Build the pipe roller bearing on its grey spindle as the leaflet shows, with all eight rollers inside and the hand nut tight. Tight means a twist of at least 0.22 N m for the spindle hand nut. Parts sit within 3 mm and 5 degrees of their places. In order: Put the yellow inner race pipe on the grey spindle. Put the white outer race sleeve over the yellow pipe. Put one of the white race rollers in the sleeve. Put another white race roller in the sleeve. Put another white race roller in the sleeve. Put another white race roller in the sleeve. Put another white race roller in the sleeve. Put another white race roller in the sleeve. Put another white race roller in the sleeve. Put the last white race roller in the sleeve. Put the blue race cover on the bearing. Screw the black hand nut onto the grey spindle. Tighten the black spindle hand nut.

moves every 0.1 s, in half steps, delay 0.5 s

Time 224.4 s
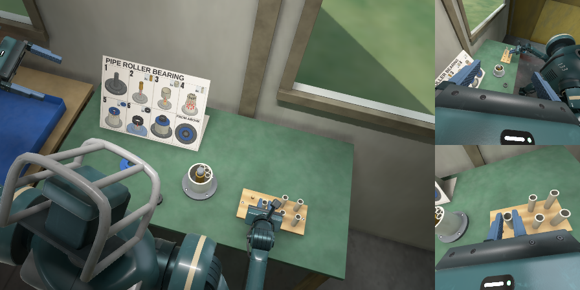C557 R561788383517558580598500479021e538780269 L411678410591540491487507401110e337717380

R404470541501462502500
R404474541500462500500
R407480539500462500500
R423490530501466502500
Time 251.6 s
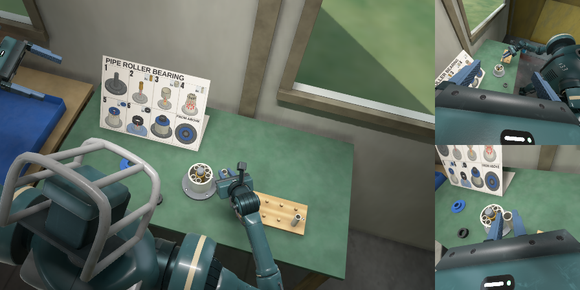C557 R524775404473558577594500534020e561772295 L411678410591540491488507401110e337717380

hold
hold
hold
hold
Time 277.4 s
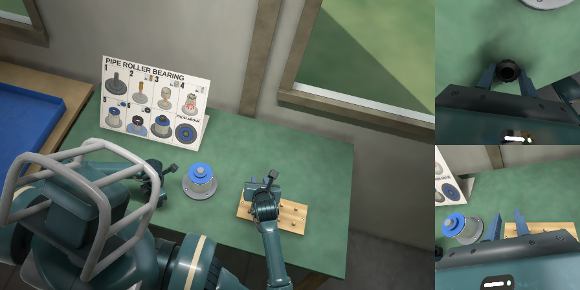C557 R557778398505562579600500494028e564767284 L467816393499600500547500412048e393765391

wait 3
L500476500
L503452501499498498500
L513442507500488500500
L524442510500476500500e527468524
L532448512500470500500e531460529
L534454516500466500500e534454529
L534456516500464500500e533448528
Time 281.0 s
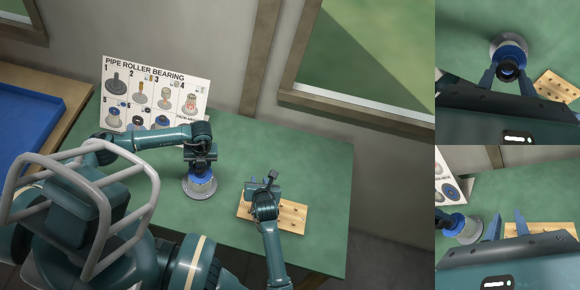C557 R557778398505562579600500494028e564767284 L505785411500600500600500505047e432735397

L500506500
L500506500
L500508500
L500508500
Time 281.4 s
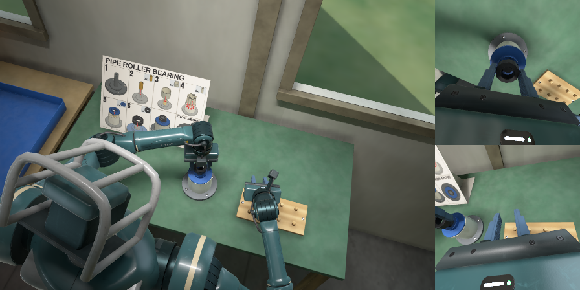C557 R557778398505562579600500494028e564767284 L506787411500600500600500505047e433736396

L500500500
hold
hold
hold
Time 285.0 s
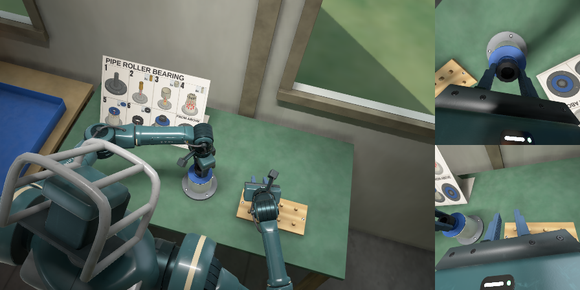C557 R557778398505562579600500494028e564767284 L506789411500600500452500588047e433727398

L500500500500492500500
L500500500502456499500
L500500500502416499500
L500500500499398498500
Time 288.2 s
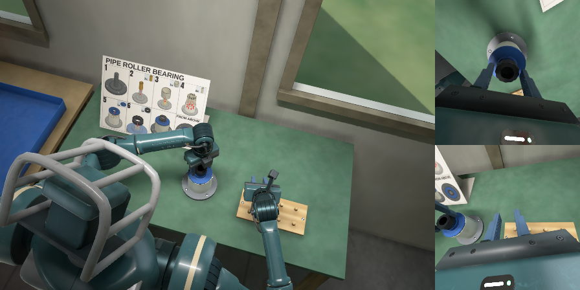C557 R557778398505562578600500494028e564767284 L506789411500600500580500561056e434738395

L500498500500500500485
hold
hold
hold
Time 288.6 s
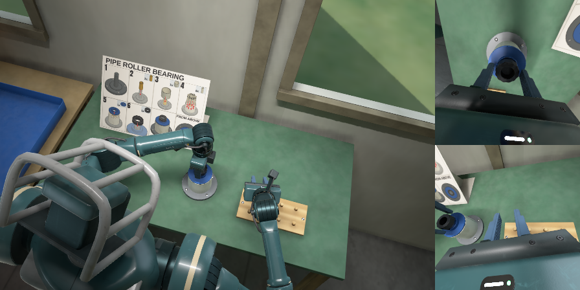C557 R557778398505562579600500494028e564767284 L506789411500600500525500597056e434740394

hold
L500500500500500500493
L500500500500500500504
hold
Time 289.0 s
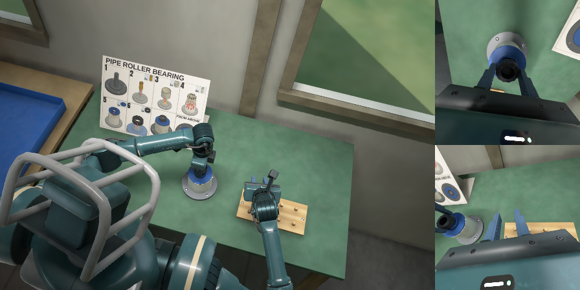C557 R557778398505562579600500494028e564767284 L506789411500600500524500597048e434740394

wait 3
L500500500500544500500
L500500500500588500500
L500500500501604502500
L501500502501604502500
L501500502499606503500
L501500502499604503500
L501500502499606503500
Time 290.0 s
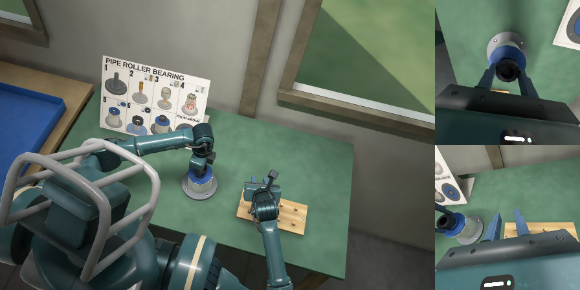C557 R557778398505562579600500494028e564767284 L506789411500600500545500589047e434740394

L501500502501606502500
L501500502501606502500
L501500502501604502500e501494502
L501500502499604503500
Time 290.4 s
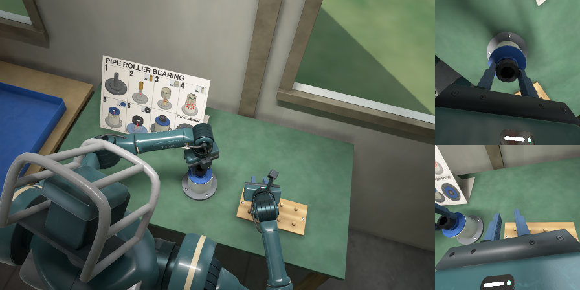C557 R557778398505562579600500494028e564767284 L506789411500600500591500541047e434737395

L501500502499606503500
L501500502501606502500
L501500502501604502500
L501500502501606502500
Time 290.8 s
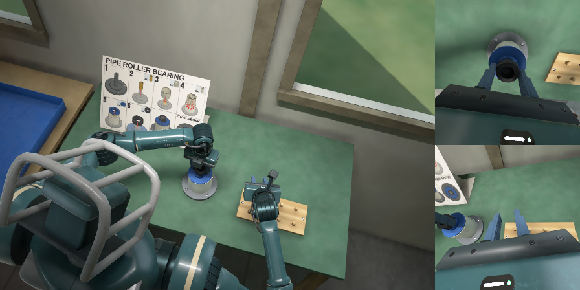C557 R557778398505562579600500494028e564767284 L506789411500600500589500455047e433734396

L501500502501606502500
L501500502501604502500
L501500502501606502500
L501500502500606500500
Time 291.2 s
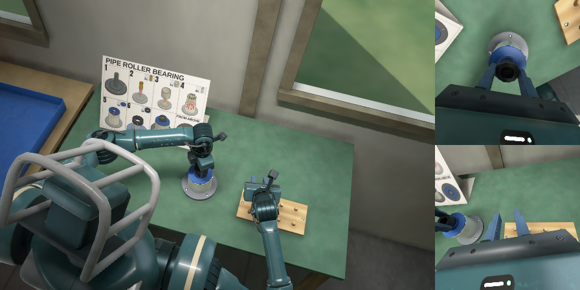C557 R557778398505562579600500494028e564767284 L506789411500600499532499405047e433733397

L501500502500606500500
L501500502501604502500
L501500502499606503500
L501500502499606503500e504502498
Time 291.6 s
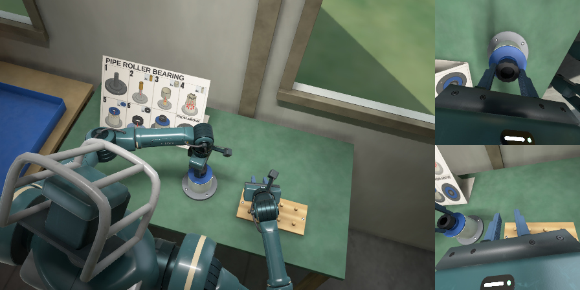C557 R557778398505562579600500494028e564767284 L506789411500600500455500411047e433730397

L501500502499606503500
L501500502499606503500
L501500502501604502500
L501500502501604502500
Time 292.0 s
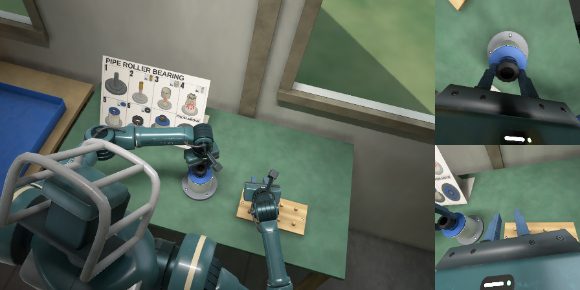C557 R557778398505562579600500494028e564767284 L506789411500600500405500469047e433729398

L501500502501598502500
L499500503501562502500
L499500503501522502500
hold
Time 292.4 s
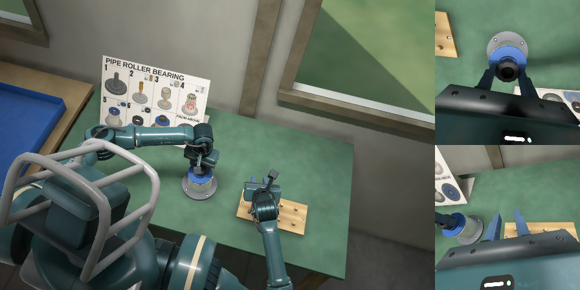C557 R557778398505562579600500494028e564767284 L506789411500600500411500546047e433728398

hold
L499500503501500502510
L499500503501500502509
hold
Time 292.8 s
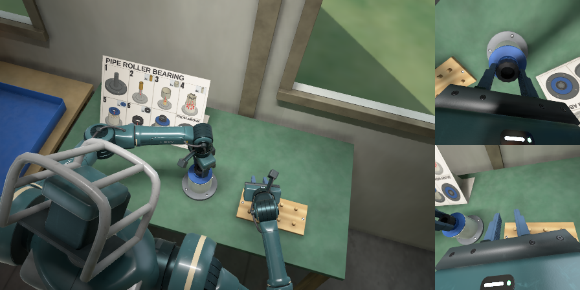C557 R557778398505562579600500494028e564767284 L506789411501600499450501586047e433727398

hold
L499500498502492499500
L501500497502456499500
L500500500500416500500
L500500500499396498500
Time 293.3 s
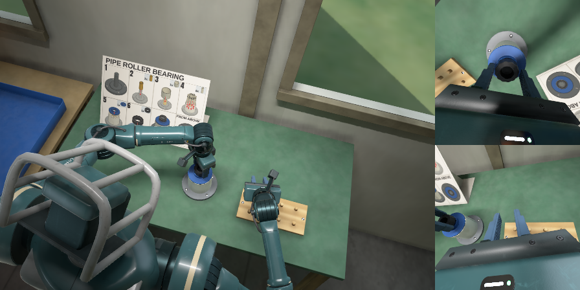C557 R557778398505562579600500494028e564767284 L506789411500600500450500587056e433727398

L500500500501394497500
L500500500501394497500
L500500500499396498500
L500500500499394498500e499510498
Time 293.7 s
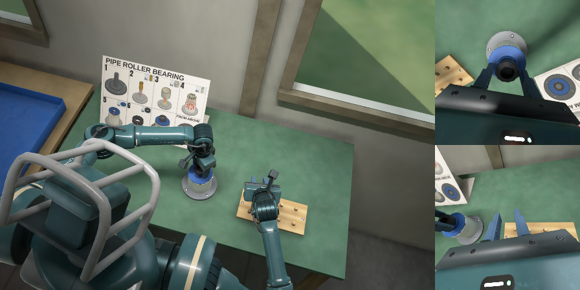C557 R557778398505562579600500494028e564767284 L506789411500600501439500579056e433727398

L500500500502396499500
L500500500502396499500
L500500500501394497500
L500500500501394497500
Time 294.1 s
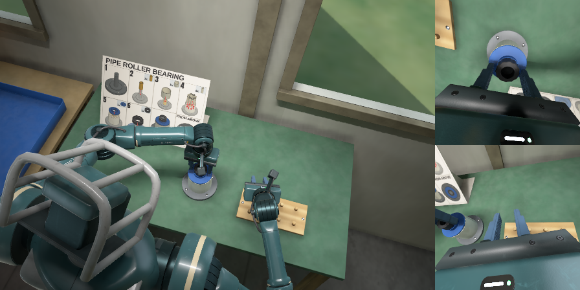C557 R557778398505562579600500494028e564767284 L506789411500600500401500514056e433728398

L500500500499394498500
L502500499499394498500e503512496
L500500500502394499500
L499500498502396499500
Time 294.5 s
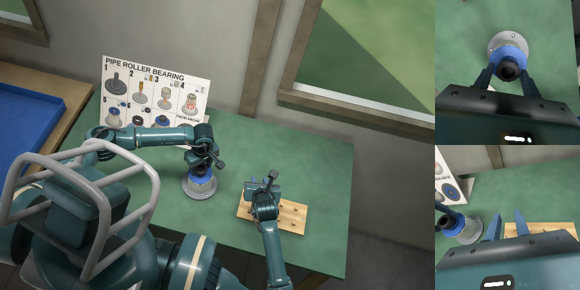C557 R557778398505562579600500494028e564767284 L506789411500600500420500440056e433729397

L500500500501396497500
L500500500499394498500
L500500500499394498500
L500500500502396499500
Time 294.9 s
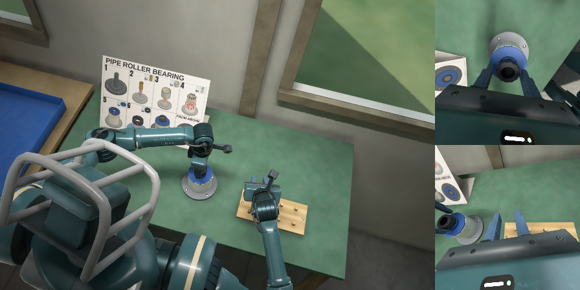C557 R557778398505562579600500494028e564767284 L506789411500600500487500401056e433731397

L500500500502396499500e502516495
L502500499499394498500
L502502499499394498500
L500502500500396500500
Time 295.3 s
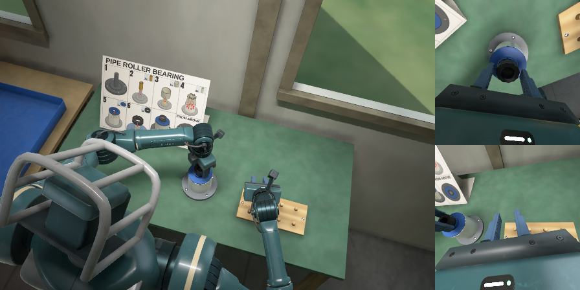C557 R557778398505562579600500494028e564767284 L506789411500600500561500421056e433733397

L499500498502394499500
L500498500502394499500
L500500500499394498500
L500502500499394498500
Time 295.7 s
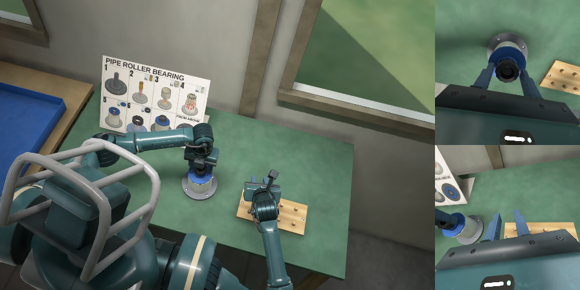C557 R557778398505562579600500494028e564767284 L506789411500600500598500478056e433736396

L500500500502402499500
L500500500500438500500
hold
L500500500500498500500
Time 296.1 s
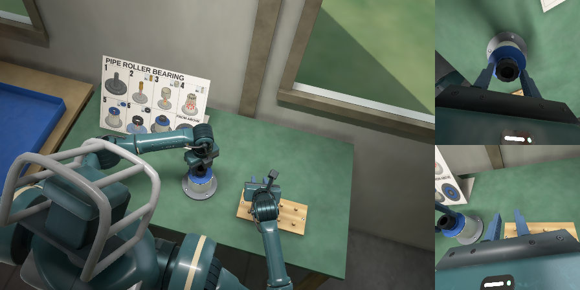C557 R557778398505562579600500494028e564767284 L506789411500600500579500562056e434738395

L499500498500500500485
hold
hold
hold
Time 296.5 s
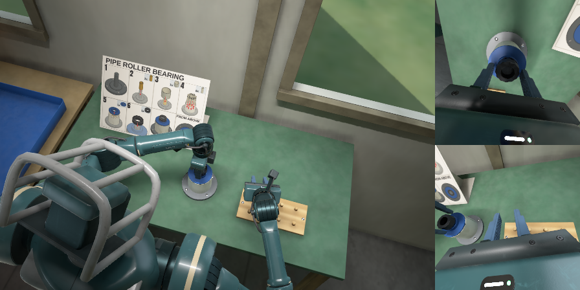C557 R557778398505562579600500494028e564767284 L507789411500600500525500597056e434740394

hold
L500500500500500500493
L500500500500500500504
hold
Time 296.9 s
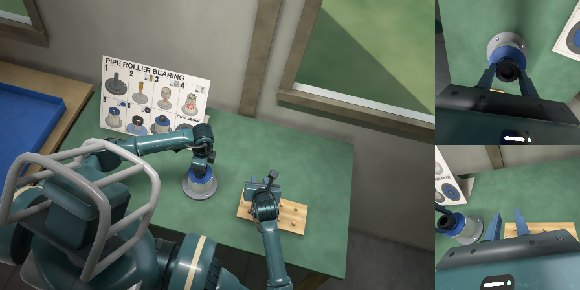C557 R557778398505562579600500494028e564767284 L506789411500600500523500597048e434740394

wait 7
L500500500500544500500e500500500
L500500500500588500500
L500500500501604502500
L501500502501606502500
L501500502499606503500
L501500502499604503500
L501500502499606503500
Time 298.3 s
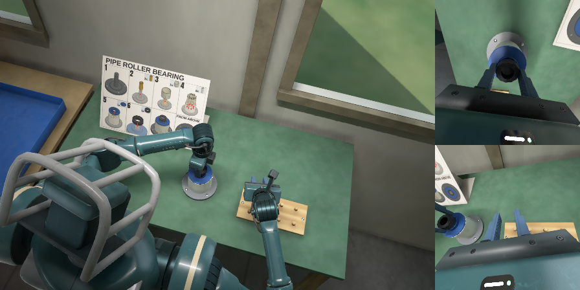C557 R557778398505562579600500494028e564767284 L506789411500600500544500590047e434740394

L501500502501606502500
L501500502501606502500
L501500502501606502500
L501500502499606503500
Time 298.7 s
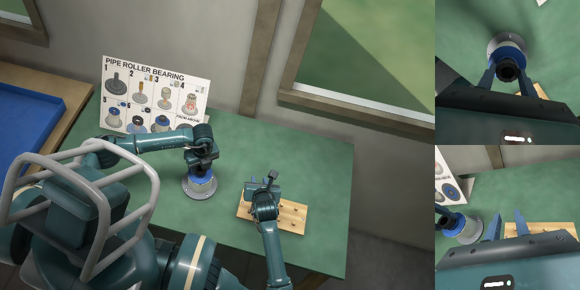C557 R557778398505562579600500494028e564767284 L506789411500600500595500532047e434737395

L501500502499608503500e504494500
L501500502501606502500
L501500502501604502500
L501500502501606502500
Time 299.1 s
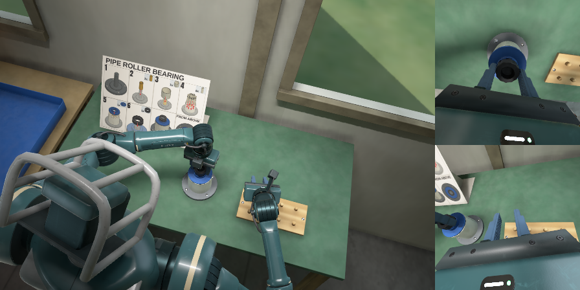C557 R557778398505562579600500494028e564767284 L506789411500600500590500456047e433734396

L501500502501608502500
L501500502501606502500
L501500502501606502500
L501500502500606500500
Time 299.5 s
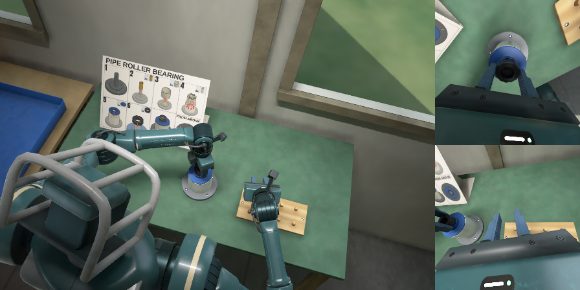C557 R557778398505562579600500494028e564767284 L506790411500600499532499405047e433733397

L501500502500606500500
L501500502501606502500
L501500502501604502500
L501500502499606503500
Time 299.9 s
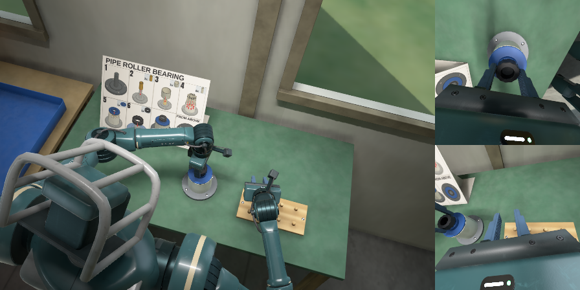C557 R557778398505562579600500494028e564767284 L506790411499600500455499411047e433731397

L501500502499606503500
L501500502499606503500
L501500502499606503500e504500498
L501500502501604502500
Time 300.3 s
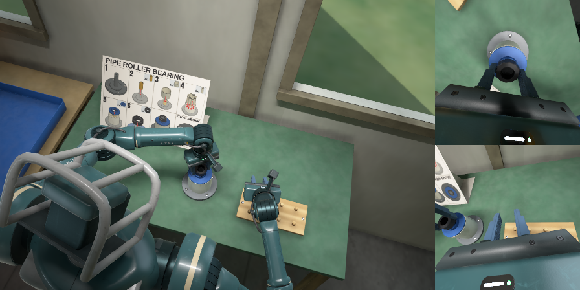C557 R557778398505562579600500494028e564767284 L506790411500600500405500469047e433729398

L501500502501598502500
L499500503501562502500
hold
L499498503503504501500
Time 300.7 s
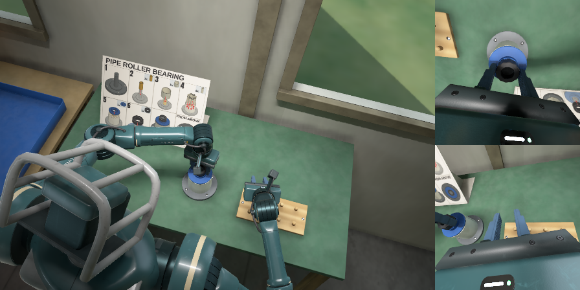C557 R557778398505562579600500494028e564767284 L506790411500600500407501537047e433728398

hold
hold
L501500502501498502510
L499500503501498502509
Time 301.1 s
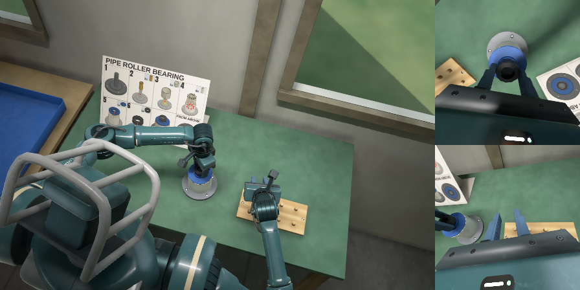C557 R557778398505562579600500494028e564767284 L506790411500600499449501586047e433727398

L500500500
hold
L501500497500494500500
L500500500502458499500
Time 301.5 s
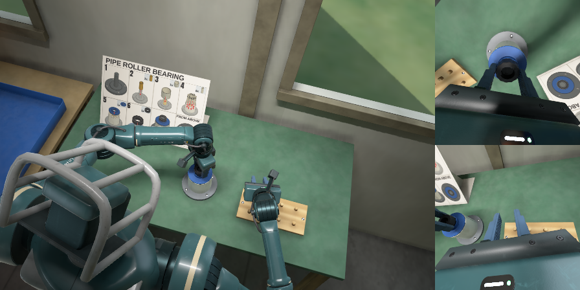C557 R557778398505562579600500494028e564767284 L506790411500600500451501587048e433727398

L500500500501418497500
L500500500499398498500
L500500500499394498500
L499500498501394497500
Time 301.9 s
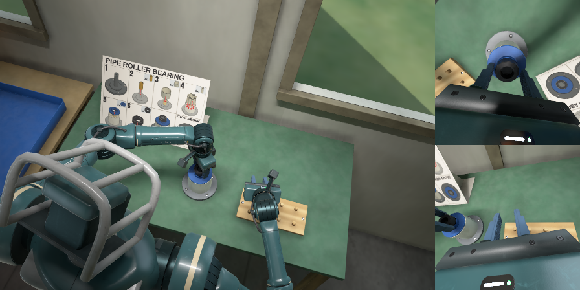C557 R557778398505562579600500494028e564767284 L506790411500600500450500586056e433727398

L499500498501394497500
L500500500499394498500e501514497
L501500502500394500500
L500500500500396500500
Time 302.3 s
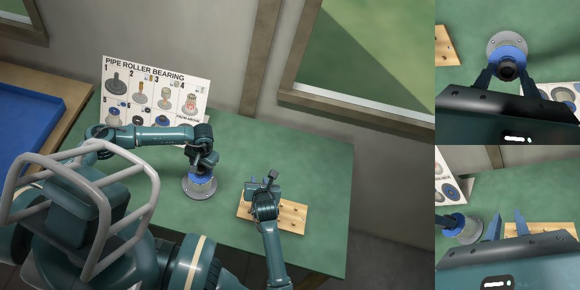C557 R557778398505562579600500494028e564767284 L506790411500600500410500543056e433728398

L500500500501396497500
L500500500501394497500
L500500500501394497500
L502500499502394499500
